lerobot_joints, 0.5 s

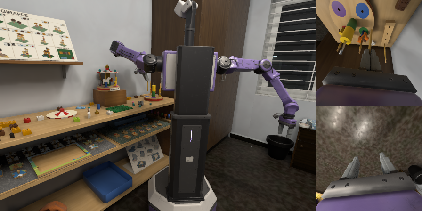R joints 147 84 -77 66 49 -41 -25, -15 -729 652, 0 0 -100, 100 7 0, 60. L joints 135 58 39 100 -39 -57 -17, 571 267 971, 31 -40 -86, 80 60 1, 6. Torso joints 707. Base. Camera -1057 263 1120, 97 -7 -24, -6 -100 3
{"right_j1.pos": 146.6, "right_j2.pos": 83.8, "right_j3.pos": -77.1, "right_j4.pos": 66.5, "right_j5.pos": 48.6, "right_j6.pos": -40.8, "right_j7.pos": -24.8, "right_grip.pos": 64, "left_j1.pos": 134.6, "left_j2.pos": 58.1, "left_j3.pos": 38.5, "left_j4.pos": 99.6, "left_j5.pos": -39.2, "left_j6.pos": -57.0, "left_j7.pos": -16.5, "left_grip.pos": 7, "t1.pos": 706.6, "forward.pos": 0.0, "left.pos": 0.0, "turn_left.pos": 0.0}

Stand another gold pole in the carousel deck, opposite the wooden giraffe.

{"right_j1.pos": 146.6, "right_j2.pos": 83.8, "right_j3.pos": -77.1, "right_j4.pos": 66.4, "right_j5.pos": 48.6, "right_j6.pos": -40.8, "right_j7.pos": -24.8, "right_grip.pos": 64, "left_j1.pos": 139.2, "left_j2.pos": 67.3, "left_j3.pos": 34.2, "left_j4.pos": 110.1, "left_j5.pos": -44.4, "left_j6.pos": -58.6, "left_j7.pos": -18.5, "left_grip.pos": 0, "t1.pos": 706.7, "forward.pos": 0.0, "left.pos": 0.0, "turn_left.pos": 0.0}
